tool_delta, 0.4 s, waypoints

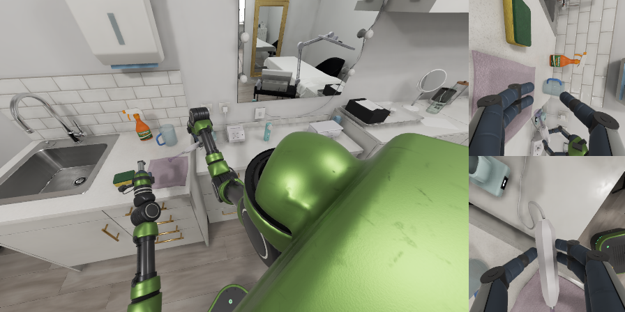R -203 583 729, 3 99 12, 70 7 -71, 24, tips 0 -22 145, 12 19 146, -12 19 146. L -406 545 483, -40 32 86, -6 -94 32, 40, tips 0 29 145, 12 -28 147, -12 -28 147. Camera 739, 0 69 73, 100 0 0

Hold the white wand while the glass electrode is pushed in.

R636555542506501509485t500517495i500486495m500484493 L555507452544484530501t500500500i500500500m500500500
